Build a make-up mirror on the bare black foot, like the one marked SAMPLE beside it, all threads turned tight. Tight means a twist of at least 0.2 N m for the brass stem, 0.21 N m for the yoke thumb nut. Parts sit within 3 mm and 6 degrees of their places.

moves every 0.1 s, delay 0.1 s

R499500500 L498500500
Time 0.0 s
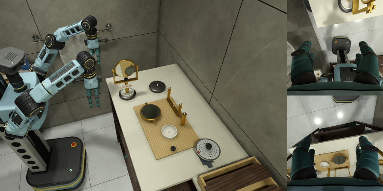C544 R436683435500600500487500599112t519434631i519566631m481566631r481434631e376658398 L426676514500600500513500401112t519566631i519434631m481434631r481566631e361659531

R499498500 L498498500
R499495500e501496501 L498495500e502496499
R498489500e501490501 L499489500e502491499
R498482500e501483500 L499483500e502483500
R498476500e501477501 L499476500e502478499
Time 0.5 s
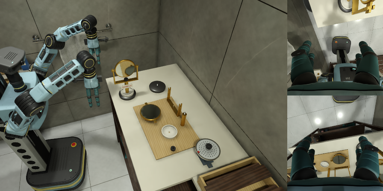C544 R436680435500600500487500599112t519434631i519566631m481566631r481434631e376655398 L426673514500600500513500401112t519566631i519434631m481434631r481566631e361656531

R499470500e502474503 L498470500e503475497
R499465500e502473505 L498465500e502472489
R499466500e502472505 L499466500e502472491
R499467500e502472504 L499467500e501471491
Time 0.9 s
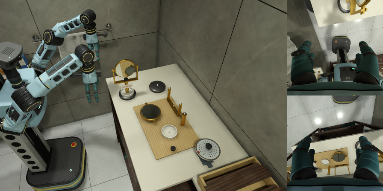C544 R436671435500600500487500599112t519434631i519566631m481566631r481434631e376647399 L426664514500600500513500401112t519566631i519434631m481434631r481566631e362647529

R498469500e502472502 L499469500e501471495
R498469500e502472502 L498469500e501471497
R499471500e501472500 L498471500e502472501
R499471500e501471501 L498471500e502472501
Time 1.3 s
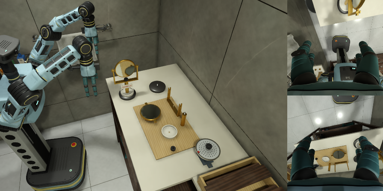C544 R436662435500600500487500599112t519434631i519566631m481566631r481434631e376637399 L426655514500600500513500401112t519566631i519434631m481434631r481566631e361638528

R499470500e501471501 L499471500e502472499
R499469500e501471502 L499469500e502471497
R498470500e501471501 L498470500e502472501
R498471500e501471501 L498470500e502472501
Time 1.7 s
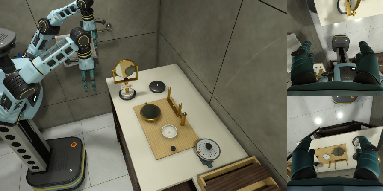C544 R436652435500600500487500599112t519434631i519566631m481566631r481434631e376628399 L426645514500600500513500401112t519566631i519434631m481434631r481566631e361629528

R498471500e501472501 L498471500e502472501
R499470500e502472501 L499471500e502472499
R499471500e502472501 L499471500e502472501
R499470500e502471501 L498470500e502472500
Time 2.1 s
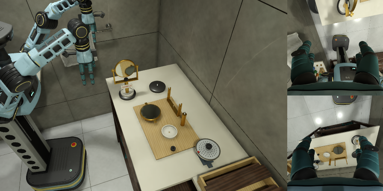C544 R436644435500600500487500599112t519434631i519566631m481566631r481434631e376619399 L426637514500600500513500401112t519566631i519434631m481434631r481566631e362619528

R498470500e501471501 L498470500e502472500
R498469500e501471502 L498470500e502472498
R498470500e501472501 L498471500e502472500
R498471500e501472501 L498471500e502473500
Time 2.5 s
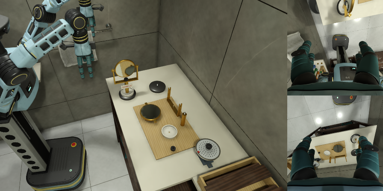C544 R436634435500600500487500599112t519434631i519566631m481566631r481434631e376609399 L426627514500600500513500401112t519566631i519434631m481434631r481566631e361610529

R499473500e501472500 L498473500e503474505
R499477500e501472497 L498477500e501473508
R499483500e501478498 L498483500e501479507
R498490500 Le501487503
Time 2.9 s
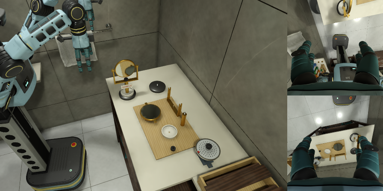C544 R436626435500600500487500599112t519434631i519566631m481566631r481434631e376600398 L426619514500600500513500401112t519566631i519434631m481434631r481566631e361601531

R498495500 L498495500
hold
hold
hold
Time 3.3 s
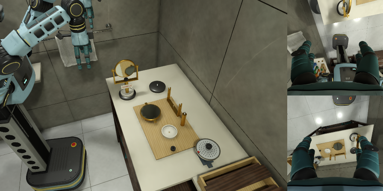C544 R436625435500600500487500599112t519434631i519566631m481566631r481434631e376599398 L426618514500600500513500401112t519566631i519434631m481434631r481566631e361600531

hold
B501499503
B502496511
B503493521
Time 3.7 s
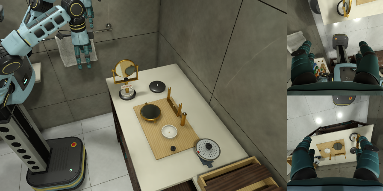C544 R437625436500600500486500599112t519434631i519566631m481566631r481434631e377599398 L426618515500600500515500401112t519566631i519434631m481434631r481566631e361600531

B505490530
B507487539
B508484547
B510482555
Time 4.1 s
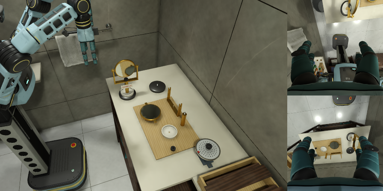C544 R442625445500600500475500597112t519434631i519566631m481566631r481434631e387599401 L423618522500600500525500403112t519566631i519434631m481434631r481566631e356600531

B511479562
B513477569
B514476574
B515475579
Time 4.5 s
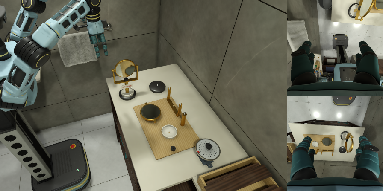C544 R450625465500600500454500589112t519434631i519566631m481566631r481434631e403599409 L414618536500600500546500411112t519566631i519434631m481434631r481566631e349600531

B515473582
B515472584
B516472585
B516472586
